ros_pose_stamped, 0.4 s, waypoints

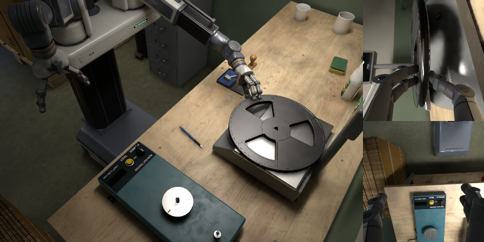R 382 -417 311, 0 0 -100, 0 100 0, 126, tips 0 -75 146, 12 74 147, -12 74 147. L 768 105 117, 81 -54 -22, -18 12 -98, 11, tips 0 13 145, 12 -15 146, -12 -15 146. Camera 1014 -648 897, -40 49 -78, 78 63 0
right_pose: {position: {x: 0.3818, y: -0.4174, z: 0.3111}, orientation: {x: 0.000, y: -1.000, z: 0.000, w: 0.001}}
right_gripper: {position: 0.1261}
right_thumb: {thumb_x: 0.0000, thumb_y: -0.0749, thumb_z: 0.1456}
right_index: {index_x: 0.0115, index_y: 0.0736, index_z: 0.1468}
right_middle: {middle_x: -0.0115, middle_y: 0.0736, middle_z: 0.1467}
left_pose: {position: {x: 0.7681, y: 0.1053, z: 0.1167}, orientation: {x: -0.369, y: 0.688, z: -0.550, w: 0.298}}
left_gripper: {position: 0.0114}
left_thumb: {thumb_x: 0.0000, thumb_y: 0.0133, thumb_z: 0.1446}
left_index: {index_x: 0.0115, index_y: -0.0153, index_z: 0.1457}
left_middle: {middle_x: -0.0115, middle_y: -0.0152, middle_z: 0.1458}

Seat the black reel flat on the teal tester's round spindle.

right_pose: {position: {x: 0.3814, y: -0.4171, z: 0.3114}, orientation: {x: 0.000, y: -1.000, z: 0.000, w: 0.000}}
left_pose: {position: {x: 0.7644, y: 0.1053, z: 0.1380}, orientation: {x: -0.333, y: 0.629, z: -0.619, w: 0.332}}
left_gripper: {position: 0.0000}
left_thumb: {thumb_x: 0.0000, thumb_y: -0.0096, thumb_z: 0.1327}
left_index: {index_x: 0.0115, index_y: 0.0027, index_z: 0.1383}
left_middle: {middle_x: -0.0115, middle_y: 0.0022, middle_z: 0.1384}
